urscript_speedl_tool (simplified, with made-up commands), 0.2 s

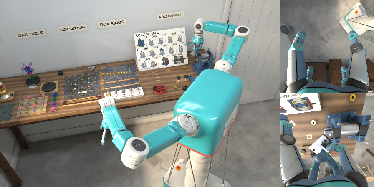R 376 1057 1638, 0 100 0, 76 0 -65, 68, tips 0 -99 105, 4 0 119, 0 -17 79, -10 0 121. L -196 1025 835, -1 100 0, 57 0 82, 126, tips 0 73 123, 73 0 123, 0 -73 123, -73 0 123. Base. Camera 1252, -3 67 74, 100 5 0

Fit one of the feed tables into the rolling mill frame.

right: speedl(in_tool([0.109, 0.174, -0.082, 0.03, 0.00, 1.35]), a=5)
right: rq_move(117)
right: set_thumb([0.000, 0.000, 0.000])
right: set_index([0.000, 0.000, 0.000])
right: set_middle([0.000, 0.000, 0.000])
right: set_ring([0.000, 0.000, 0.000])
left: speedl(in_tool([0.000, 0.000, 0.000, 0.00, 0.00, 0.00]), a=5)
left: rq_move(0)
left: set_thumb([0.000, 0.000, 0.000])
left: set_index([0.000, 0.000, 0.000])
left: set_middle([0.000, 0.000, 0.000])
left: set_ring([0.000, 0.000, 0.000])
set_base([0.000, 0.000, 0.00])
